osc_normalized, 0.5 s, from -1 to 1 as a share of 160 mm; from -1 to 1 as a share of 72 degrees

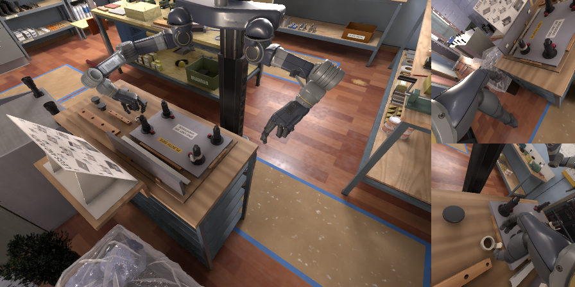R 480 -266 945, 0 1 -100, -61 80 1, 50, tips 14 14 125, 24 79 125, 6 79 125, -10 40 66, -22 39 60. L 449 440 1068, 0 0 -100, -79 62 0, 96, tips 15 12 123, 23 -106 124, 6 -106 125, -10 -40 66, -22 -39 60. Base. Camera 1001 509 1605, -57 -34 -75, -48 88 -4

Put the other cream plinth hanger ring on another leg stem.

[-0.008, -0.026, -0.038, -0.001, 0.001, 0.007, -0.04, 0.000, 0.000, 0.000, 0.000, 0.000, 0.000, 0.000, 0.000, 0.000, 0.000, 0.000, 0.000, 0.000, 0.000, 0.000, 0.000, 0.000, 0.000, 0.000, 0.000, 0.000, -1.00, 0.000, 0.000, 0.000, 0.000, 0.000, 0.000, 0.000, 0.000, 0.000, 0.000, 0.000, 0.000, 0.000, 0.000, 0.000, 0.000, 0.000, 0.000]
